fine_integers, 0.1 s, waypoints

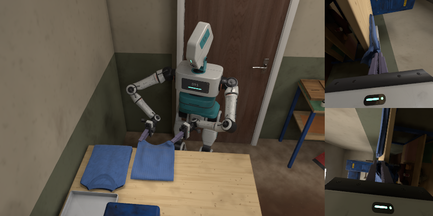R 524 -286 21, 100 -5 0, 0 0 -100, 16. L 463 -60 37, 93 -37 0, 0 0 100, 3. Base. Camera 1670 354 1387, -72 -29 -63, -35 93 -3
52367,-28561,2112,-11854,12446,-12471,1631,46270,-6007,3673,13663,9290,9201,290,0,0,0

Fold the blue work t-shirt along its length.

52383,-28568,2064,-11939,12493,-12482,215,46195,-6052,3640,13652,9340,9153,0,-22,0,0
